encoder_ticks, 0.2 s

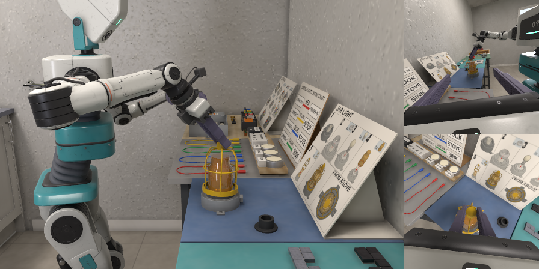R joints 92 101 -82 134 -99 60 24, 430 -366 192, 62 14 -77, 22 -98 0, 30. L joints 30 38 -11 93 -54 85 -64, 448 130 240, -7 -100 -7, -100 7 1, 128. Torso joints 377. Camera 103 -1356 475, 25 94 -24, 96 -27 -2
3092,3199,1111,3575,922,2730,2321,30,2385,2478,1924,3103,1433,3013,1320,128,377

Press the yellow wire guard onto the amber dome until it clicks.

3086,3219,1101,3588,911,2702,2321,20,2385,2478,1924,3103,1433,3014,1319,128,377
